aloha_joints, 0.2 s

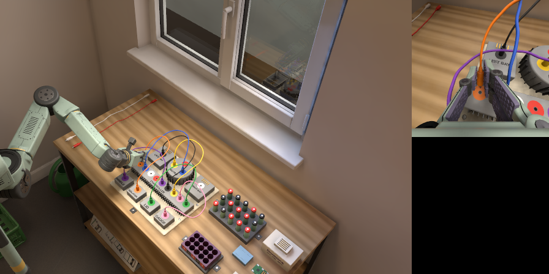R joints -42 105 99 133 134 92 -113, 735 -85 867, 75 22 -62, 28 -96 0, 12. Torso joints 615. Base. Camera 74 -1058 2170, 52 47 -71, 71 -71 4
[-0.726, 1.825, 1.731, 2.318, 2.346, 1.598, -1.965, 0.10, 0.615, 0.000, 0.000, 0.000]

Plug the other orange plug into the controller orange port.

[-0.718, 1.814, 1.750, 2.326, 2.365, 1.606, -1.981, 0.07, 0.615, 0.000, 0.000, 0.000]
